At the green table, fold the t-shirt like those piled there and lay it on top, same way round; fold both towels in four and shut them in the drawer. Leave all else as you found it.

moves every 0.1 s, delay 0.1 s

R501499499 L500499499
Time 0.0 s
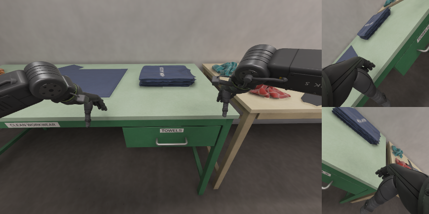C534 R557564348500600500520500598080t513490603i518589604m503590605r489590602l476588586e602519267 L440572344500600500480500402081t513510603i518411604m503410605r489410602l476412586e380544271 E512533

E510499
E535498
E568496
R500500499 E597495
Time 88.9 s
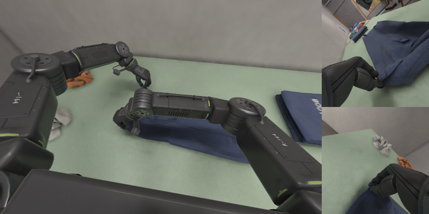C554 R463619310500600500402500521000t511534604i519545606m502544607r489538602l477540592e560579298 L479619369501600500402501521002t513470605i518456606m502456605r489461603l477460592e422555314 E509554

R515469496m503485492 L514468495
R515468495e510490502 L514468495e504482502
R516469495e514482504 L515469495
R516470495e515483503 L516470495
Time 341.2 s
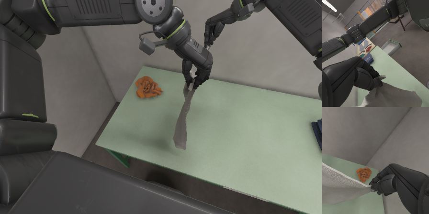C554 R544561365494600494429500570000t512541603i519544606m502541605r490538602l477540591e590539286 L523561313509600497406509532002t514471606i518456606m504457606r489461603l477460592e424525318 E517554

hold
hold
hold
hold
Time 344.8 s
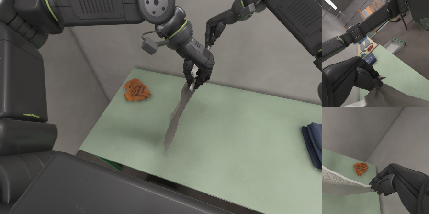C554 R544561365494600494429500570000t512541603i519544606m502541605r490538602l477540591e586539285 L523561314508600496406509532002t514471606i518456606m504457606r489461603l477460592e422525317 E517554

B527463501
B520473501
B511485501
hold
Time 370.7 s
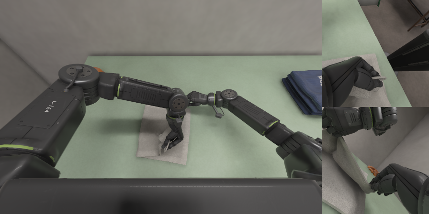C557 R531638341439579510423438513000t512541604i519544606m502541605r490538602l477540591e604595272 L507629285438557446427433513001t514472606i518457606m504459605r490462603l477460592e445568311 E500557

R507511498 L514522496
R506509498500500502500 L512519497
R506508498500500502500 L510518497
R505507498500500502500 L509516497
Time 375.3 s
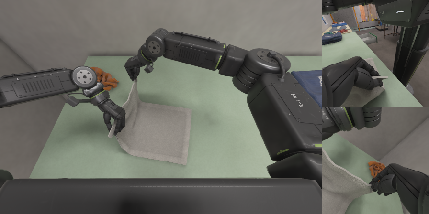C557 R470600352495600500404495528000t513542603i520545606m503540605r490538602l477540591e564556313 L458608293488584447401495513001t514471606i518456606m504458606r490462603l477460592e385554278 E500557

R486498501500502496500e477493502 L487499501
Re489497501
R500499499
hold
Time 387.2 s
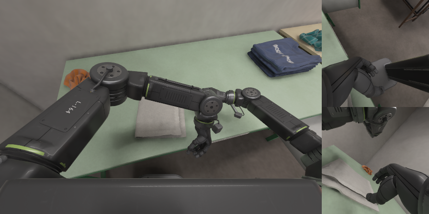C557 R547626338438578514425437520040t513513605i518566606m503566606r490566602l477568592e614588262 L528620278443557441428431503041t512487604i518434605m504434605r489434602l477431592e462564310 E500557

R492497494495516490500 L455490523509486494500i500497500e439472506
R492496494495516490500m500501500 L456491524509486495500
R490497494494516491500 L457492525508486495500
R490496495495516491500 L458492525508486494500
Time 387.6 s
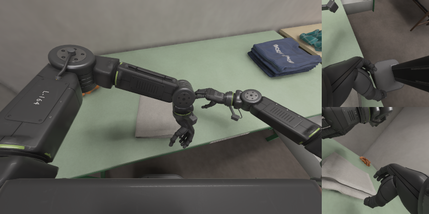C557 R545625337450585518423447537055t513506605i518573606m504573605r489573602l477575592e619581259 L515617286456567440424437485056t512495604i518426605m504427605r489426602l477424591e443554313 E500557

R489497495495516491500 L460493526509486494500
R490497495495516491500e506468513 L463494526509486494500e447495485
R489497494495516492500e502477512 L466495526509487495500
R488496495495515492500 L468496527509487495500
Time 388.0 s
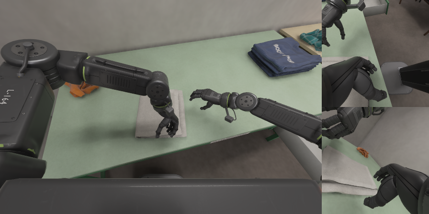C557 R543625336464591521426458553055t513505604i518573606m504573605r489573602l477575592e622573261 L503615294470575441424444468056t512495604i518426605m504426605r489426602l477424591e425550310 E500557

R488497496495516491500 L470497529509487495500
R488497498496517491500 L473497530509486494500
R489497499496518491500 L475498531509486495500
R489497500495518492500 L478499532509486497500
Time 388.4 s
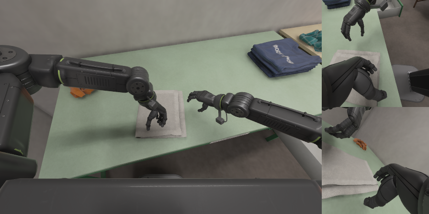C557 R539626334476595520432469566055t513505604i518573606m504573605r489573602l477575592e621574263 L494615303483582445427452452056t512495604i518426605m504426605r489426602l477424591e412550304 E500557

R489498499493516494500 L481499533509485500500
R488500499491515495500 L483500534508485502500
R488502499491514496500 L484501535508484503500
R487503499490514496500 L484502536508484504500
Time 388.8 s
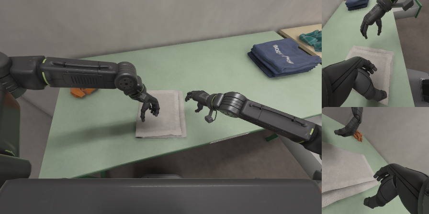C557 R537625334486598516443479579055t513505604i518573606m504573605r489574602l477575592e618580265 L488615314493587451435459437056t512495604i518426605m504426605r489426602l477424591e406549300 E500557

R486505499490514496500 L484503536509484504500
R485505499490514496500 L485504536509484504500e501494500
R484507499490513496500 L485505536509485504500e503497502
R484508499490513496500 L486506536508485504500e505497503
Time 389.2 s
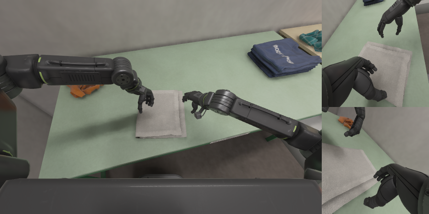C557 R533627333492599507455490589055t513505604i518573606m504573605r489574602l477575592e612585271 L483617326497590457449462423056t512495604i518426605m504426605r489426602l477424591e404548299 E500557

R484509499490513496500 L486507537508485504500
R483510499490513496500e475510524 L486507537508484504500
R482511499490514496500e476504527 L486508538509484504500
R482512500490514496500e476499529 L486509538509484504500
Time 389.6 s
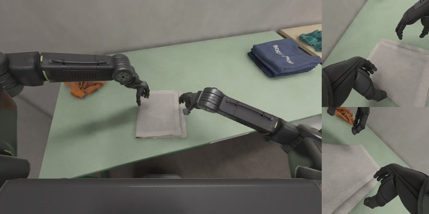C557 R528630333496600496468502595055t513505604i518573606m504573605r489574602l477575592e604590277 L479619338500594465464467413056t512495604i518426605m504426605r489426602l477424591e406548300 E500557

R482512500490514496500e475496529 L487510539509484504500
R481513501490513496500e476490531 L487510539508484504500
R481513501490513497500e476482534 L488511540508484504500
R481514501490513497500e475476536 L488512540508484505500
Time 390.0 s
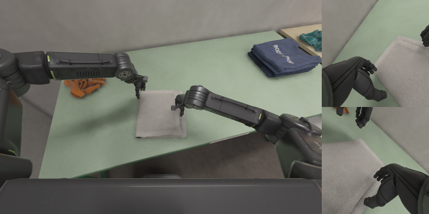C557 R522634333499599486483514598055t513505604i518573606m504573605r489574602l477575592e597589286 L475622350501596473481474405056t512495604i518426605m504426605r489426602l477424591e408549302 E500557

R482513501490513496500e474476534 L489512539509485504500
R487510501493510497500e479481525 L492509529507489503500
Re487488515
hold
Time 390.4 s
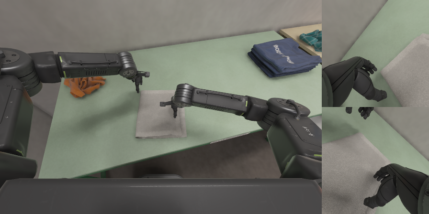C557 R517638333500597475497525597055t513505604i518573606m504573605r489574602l477575592e589583296 L471626363501598481498481402056t512495604i518426605m504426605r489426602l477424591e414552304 E500557

hold
hold
hold
hold
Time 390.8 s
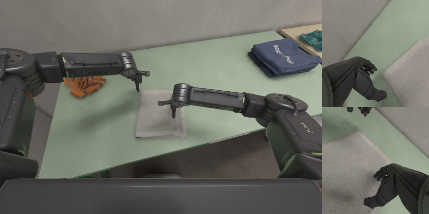C557 R516639333500597474499526597055t513505604i518573606m504573605r489574602l477575592e588581297 L471626365500599483500483401056t512495604i518426605m504426605r489426602l477424591e414552305 E500557

L500500499
L501500499
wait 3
R500504499
R500509499e498499502
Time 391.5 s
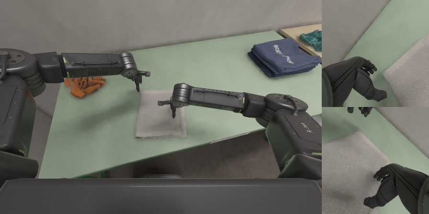C557 R516639333500597474499526597055t513505604i518573606m504573605r489574602l477575592e588581297 L471627365500599483500483401056t512495604i518426605m504426605r489426602l477424591e414552305 E500557

R500513499e497498503
R500513499e497496504
R500511499e497496504
R500508499e497495504
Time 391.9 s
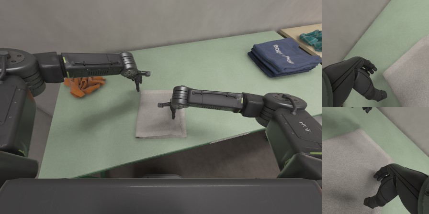C557 R516643333500597474499526597055t513505604i518573606m504573605r489574602l477575592e588580298 L471626365500599483500483401056t512495604i518426605m504426605r489426602l477424591e414552305 E500557

R501504499e498493504
R502502499e500492504
R504500499e502490504
R507500499e503490503
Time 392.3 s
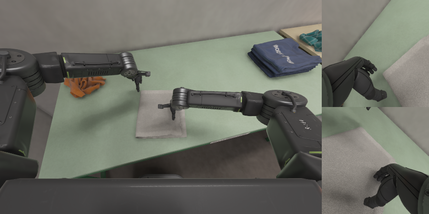C557 R516644333500597474499526597055t513505604i518573606m504573605r489574602l477575592e587579299 L471626365500599483500483401056t512495604i518426605m504426605r489426602l477424591e414552305 E500557

R509499499e505489502
R510499499e506489501
R512499499
R513499499
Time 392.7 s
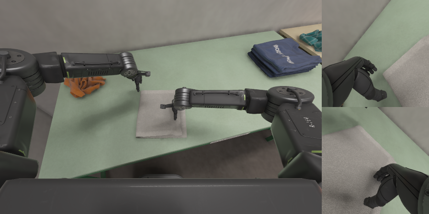C557 R519644333500597474499526597055t513505604i518573606m504573605r489574602l477575592e589575300 L471626365500599483500483401056t512495604i518426605m504426605r489426602l477424591e414552305 E500557

hold
hold
hold
R501500499
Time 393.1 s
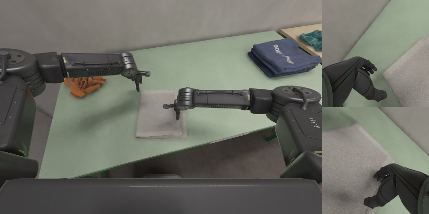C557 R521644333500597474499526597055t513505604i518573606m504573605r489574602l477575592e591574299 L471627365500599483500483401056t512495604i518426605m504426605r489426602l477424591e414552305 E500557

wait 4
R501500499
hold
hold
R501501499
hold
R501502499
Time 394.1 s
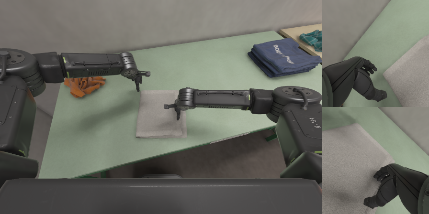C557 R522645333500597474499526597055t513505604i518573606m504573605r489574602l477575592e592574298 L471627365500599483500483401056t512495604i518426605m504426605r489426602l477424591e414552305 E500557

R502501499
R503500499
R505500499
R507500499
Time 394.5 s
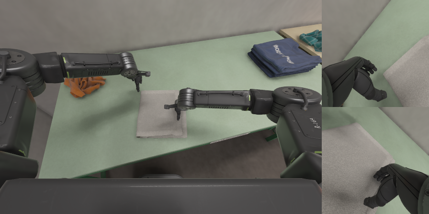C557 R522645333500597474499526597055t513505604i518573606m504573605r489574602l477575592e592574298 L471627365500599483500483401056t512495604i518426605m504426605r489426602l477424591e415552305 E500557

R509500499
R511500499
R511500499
R509500499
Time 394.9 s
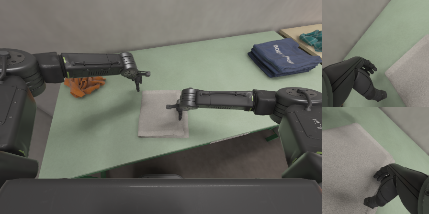C557 R525645333500597474499526597055t513505604i518573606m504573605r489574602l477575592e594574297 L471627365500599483500483401056t512495604i518426605m504426605r489426602l477424591e415552305 E500557

Ri499500499m499500499
hold
hold
Rm500501500
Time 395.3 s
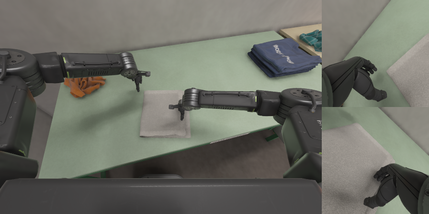C557 R527645333500597474499526597055t512505604i517573605m503573604r489574602l477575592e596573296 L471627365500599483500483401056t512495604i518426605m504426605r489426602l477424591e414552305 E500557

Rm500501501
R500498499i500500501
R500492499
R500485499
R500480499
R500477499e501481506
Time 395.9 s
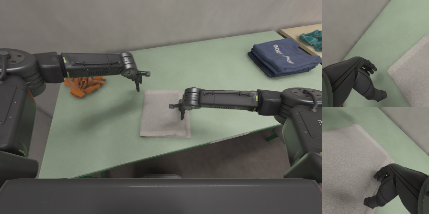C557 R527643333500597474499526597055t512505604i517573606m503573605r489574602l477575592e596573296 L471627365500599483500483401056t512495604i518426605m504426605r489426602l477424591e414552305 E500557

R500476499e500476508
R500477499
R500483499
R500490499
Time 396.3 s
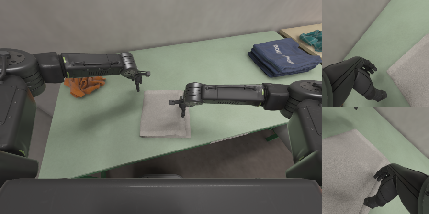C557 R527636333500597474499526597055t512505604i517573606m503573605r489574602l477575592e597567298 L471626365500599483500483401056t512495604i518426605m504426605r489426602l477424591e414552305 E500557

hold
hold
hold
hold
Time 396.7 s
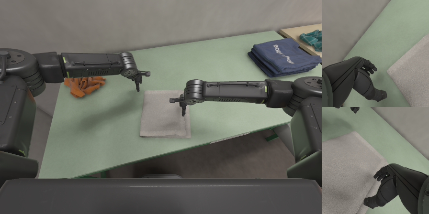C557 R527634333500597474499526597055t512505604i517573606m503573605r489574602l477575592e597565298 L471626365500599483500483401056t512495604i518426605m504426605r489426602l477424591e414552305 E500557

B499498505
B495490518
R500499499 B490480536
B486472551
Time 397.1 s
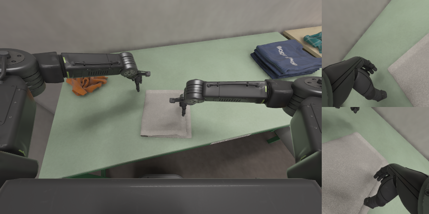C557 R527634332500597474499526597055t512505604i517573606m503573605r489574602l477575592e598565296 L472627364501598483500483402056t512495604i518426605m504426605r489426602l477424591e416552306 E500557

B484469559
B484470557
B487475548
B491483532
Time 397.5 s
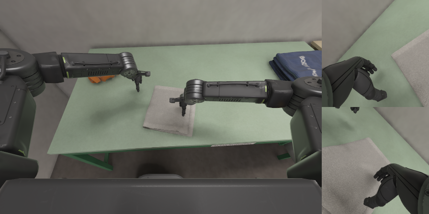C557 R527634333500597474499526597055t512505604i517573606m503573605r489574602l477575592e597565298 L471626365500599483500483401056t512495604i518426605m504426605r489426602l477424591e414552308 E500557

hold
hold
hold
hold
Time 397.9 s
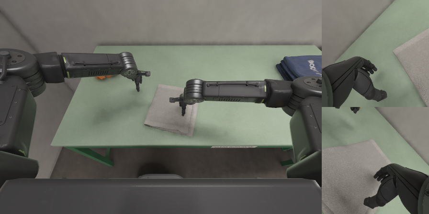C557 R527634333500597474499526597055t512505604i517573606m503573605r489574602l477575592e597565298 L471627365500599483500483401056t512495604i518426605m504426605r489426602l477424591e414552305 E500557

hold
hold
hold
hold
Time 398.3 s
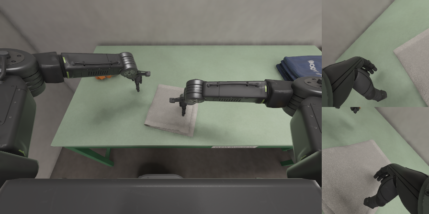C557 R527634333500597474499526597055t512505604i517573606m503573605r489574602l477575592e597565298 L471626365500599483500483401056t512495604i518426605m504426605r489426602l477424591e414552305 E500557

hold
hold
hold
R501500487502502502500 L507503477501502497500r500501500
R501501476504505504500 L513507457501503495500
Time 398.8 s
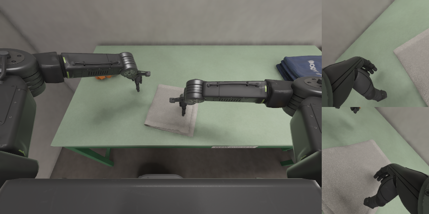C557 R527634333500597474499526597055t512505604i517573606m503573605r489574602l477575592e597565298 L471626365500599483500483401056t512495604i518426605m504426605r489426602l477424591e414552305 E500557

R501502468506507506500 L517511441502504493500
R501503465506507507500 L518512436502505492500e481511488
R502504466506507508500 L518512437502505491500e482511488
R501504468506507508500 L518512440501505491500
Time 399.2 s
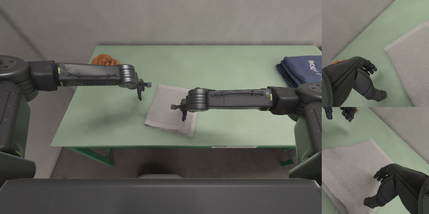C557 R527635325494598479504521598055t512505604i517573606m503573605r489574602l477575592e601568294 L476629350506599485495485401056t512495604i518426605m504426605r489427602l477424591e409555302 E500557

R501505470506508508500 L517513444501505491500
R501505472506508508500 L515512449501505491500
R501506474506508507500 L513512454502505491500
R501507477506508507500e508512486 L511512459502506491500
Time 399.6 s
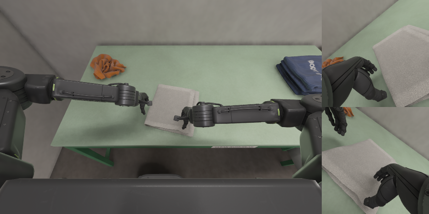C557 R527636316484598487510515598055t512505604i517573606m503573605r489574602l477575592e605572289 L481633333514598487489488401056t512495604i518426605m504426605r489427602l477424591e404559298 E500557

R501507481507507507500e506511487 L509512466502506491500
R501507484507507507500 L508512472501506491500
R501508488507507507500 L506512479501505492500
R501508491506507507500 L503512485502505492500
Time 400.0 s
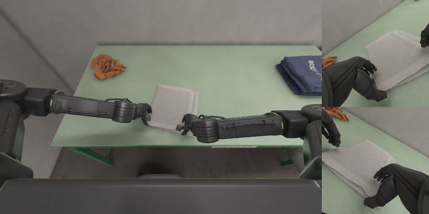C557 R527638310476597495517509598055t513505604i517573606m503573605r489574602l477575592e608576284 L485637322522597488482492402056t512495604i518426605m504426605r489427602l477424591e401566294 E500557

R501509494504506506500 L502513491
R500510496 L500513495
R500512498 L500514498
R500513499 L500513499500500499500e503506500
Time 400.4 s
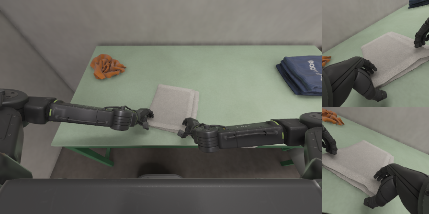C557 R527641309469595502523506597055t512505604i517573606m503573605r489574602l477575592e609579281 L486641318528595488477495403056t512495604i518426605m504426605r489427602l477424591e399570291 E500557

R500512499 L500512499
R500510499 L500509498
R499506497501498499500 L499506496501498500500
R498503494502496499500 L498503492501497500500
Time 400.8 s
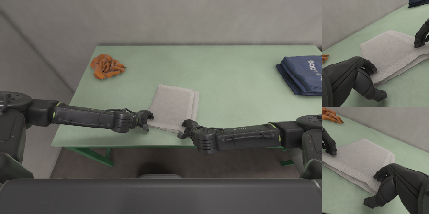C557 R527645308469595502524506597055t512505604i517573606m503573605r489574602l477575592e608581280 L486645318529595488477495403056t512495604i518426605m504426605r489427602l477424591e399572291 E500557

R497501490502495500500 L496501486502495500500
R496501486502494500500 L494500480502495500500m500501500
R495500482502494500500m501499500 L493500474502494499500
R494500479502494500500e499504498 L493500470502494499500
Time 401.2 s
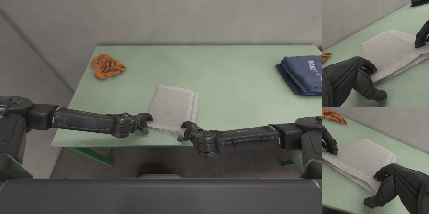C557 R527646306469595503519504598055t512505604i517573606m503574605r490574602l477575592e608582279 L485646315529595491481497402056t512495604i518426605m504426605r489427602l477424591e398575289 E500557

R494500477502494500500 L492500468502494499500e492510486
R493501477501494500500 L492500467501494500500
R494501478501494500500 L493500468501494500500m499501500
R494501479502495500500 L493501470502495500500
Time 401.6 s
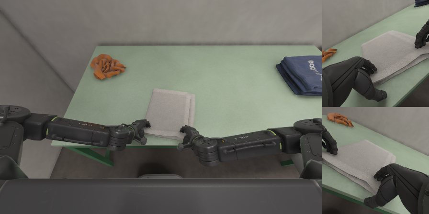C557 R525646300469595503513501599055t512505604i517573606m504573605r490574602l477575592e608583279 L483646306531595495487499401056t512495604i518426605m504427605r489427602l477424591e396578284 E500557

R495501481505495499500 L494501472505495500500
R495501482508496499500m499500500r500499499 L495502475508496499500
R495502484511496499500e498519483 L495503477511496499500
R495503484512497500500e499522477 L496504478512497499500
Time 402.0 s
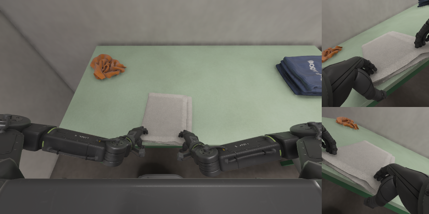C557 R523647294470595505507497600055t512505604i517573606m504573605r490574602l477575592e608586277 L481647298531595501493503400056t512495604i518426605m503427605r489427602l477424591e394582279 E500557

R497504485513497500500e500522473 L496504480513497499500e498522475
R497505487513497500500r500500501e500520473 L497504481513497499500m500500501e498524470
R498505488514497499500e500519472 L497505483514497499500e498524467
R497505489515498499500e499519471 L497505484515497500500m501500500e499523466
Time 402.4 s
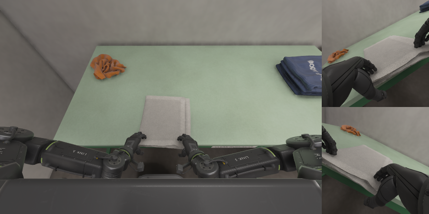C557 R522648290470594517504484599055t512505604i517573606m503573605r490573602l477575592e607593270 L480648292532594515496517401056t512495604i518426605m503427605r489427602l477424591e393589272 E500557

R497505489516498500500m501500500e499518471 L497505485516497500500e500522466
R497505490516498500500e498516471 L497505485516498500500e501520467
R498506491516498500500e498514472 L498506487516498499500m500501500e502518468
R499506493516498500500e498513473 L499506490516498499500e503517470
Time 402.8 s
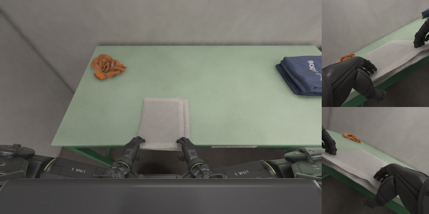C557 R521649288470590531501468595055t512505604i517573606m504573605r490574602l477575592e607599261 L479649288531590531499532405056t512495604i518426605m504426605r489426602l477424591e393596262 E500557

R500507494519498500500e496513474 L499506493518498499500e505517471
R500507496521499500500e494514474 L499507495521499500500e507517473
R500508498523500500500e491515475 L499508498523500500500e509516475
R499508499522500500500e490514477 L500508499523500500500e510515478
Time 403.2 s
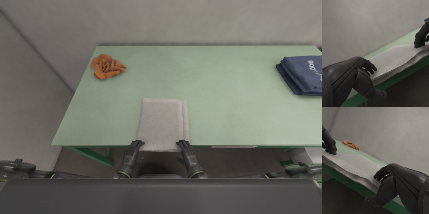C557 R521651287469582548499450586055t512505604i517573606m504574605r490574602l477575592e606603253 L479651286531582548501550413056t512495604i518426605m504426605r489426602l477424591e395601253 E500557

R500506500517500500500e492510484 L500506500517500500500e508511484
hold
hold
R500500500
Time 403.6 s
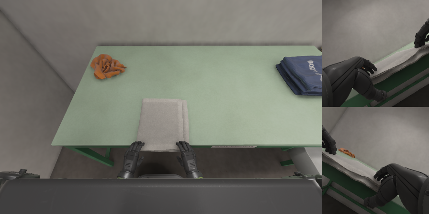C557 R521653287469571563499434575055t512505604i517573606m504574605r490574602l477575592e604606247 L479652287530571563501566425056t512495604i518426605m504427606r489427602l477424591e397605247 E500557

Lm499501499
hold
Rt500503500i501498500m500497500r500497500l500497500 Lt500497500i500502500m500503500r500503500l500503500
R500498501t500505500i501496500m500495500r500495500l500495500 L500498501t500494500i500504500m500505500r500505500l500505500
R500497502t500505500l500495500e502499496 L500497502i500504500r500505500l500505500e498499496
